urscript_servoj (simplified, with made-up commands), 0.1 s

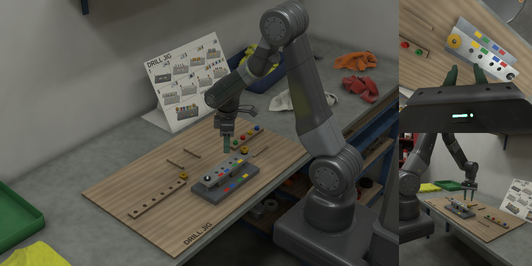R joints -5 35 101 0 44 147, 483 -31 126, -1 0 -100, -62 79 0, 38. Torso joints 481. Base. Camera -458 1136 1163, 56 -62 -55, -74 -68 0
servoj([-0.0823, 0.6078, 1.7645, -0.0063, 0.7741, 2.5631])
rq_move(167)
set_torso([0.481])
set_base([0.000, 0.000, 0.0000])

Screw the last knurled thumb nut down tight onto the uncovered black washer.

servoj([-0.1447, 0.6522, 1.7145, 0.0000, 0.7727, 2.2285])
rq_move(153)
set_base([0.000, 0.000, 0.0001])
